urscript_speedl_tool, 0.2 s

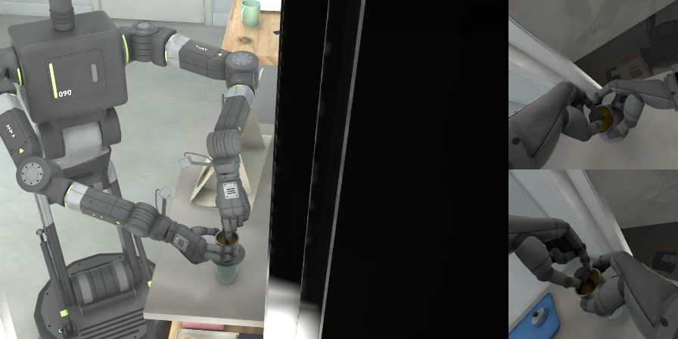R -40 1180 1274, 86 34 38, 40 0 -92, 53, tips 15 13 124, 24 80 125, 6 81 125, -10 43 56, -22 42 51. L -40 1141 1273, 0 100 2, -24 -2 97, 10, tips 15 -30 124, 15 -64 125, 7 -45 63, -10 -43 56, -22 -41 51. Base. Camera 1311, 2 60 80, 100 -3 0

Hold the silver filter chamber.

speedl(in_tool([0.000, 0.000, 0.000, 0.00, 0.00, 0.00]), a=5) # right
rq_move(155) # right
set_thumb([0.000, 0.000, 0.000]) # right
set_index([0.000, 0.000, 0.000]) # right
set_middle([0.000, 0.000, 0.000]) # right
set_ring([0.000, 0.000, 0.000]) # right
set_little([0.000, 0.000, 0.000]) # right
speedl(in_tool([0.001, 0.003, 0.022, 0.00, 0.00, 0.00]), a=5) # left
rq_move(255) # left
set_thumb([0.000, 0.000, 0.000]) # left
set_index([0.000, 0.000, 0.000]) # left
set_middle([0.000, 0.000, 0.000]) # left
set_ring([0.000, 0.000, 0.000]) # left
set_little([0.000, 0.000, 0.000]) # left
set_base([0.000, 0.000, 0.00])
